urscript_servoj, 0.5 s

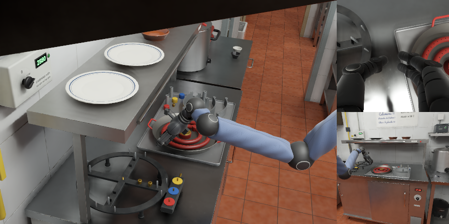R joints 23 13 5 91 57 -84 65, 863 -578 104, 42 -32 -85, -63 -77 -2, 21, tips 0 -23 177, 15 21 178, -15 21 178. Torso joints 938. Base. Camera 1082 768 1070, -15 -85 -51, -99 14 5
servoj([0.3936, 0.2346, 0.0805, 1.5888, 0.9930, -1.4603, 1.1291])
rq_move(220)
set_thumb([0.000, -0.023, 0.177])
set_index([0.015, 0.021, 0.178])
set_middle([-0.015, 0.021, 0.178])
set_torso([0.938])
set_base([0.000, 0.000, 0.0000])

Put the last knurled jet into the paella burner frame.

servoj([0.3436, -0.0391, 0.6521, 1.7659, 0.4094, -1.2160, 0.9857])
rq_move(219)
set_base([0.000, 0.000, -0.0010])
